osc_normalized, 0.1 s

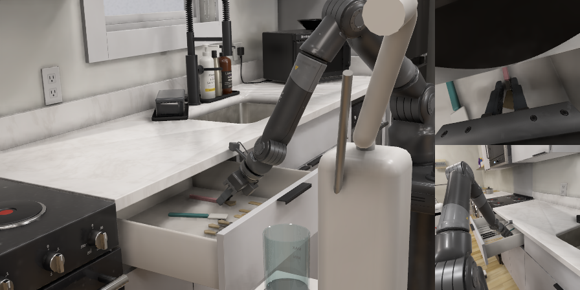R 455 446 16, 69 2 -72, 3 -100 0, 18. Camera -449 1756 574, 56 -79 -24, -82 -56 -4

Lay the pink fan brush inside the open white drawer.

[0.000, 0.000, 0.000, 0.000, 0.000, 0.000, 0.50]
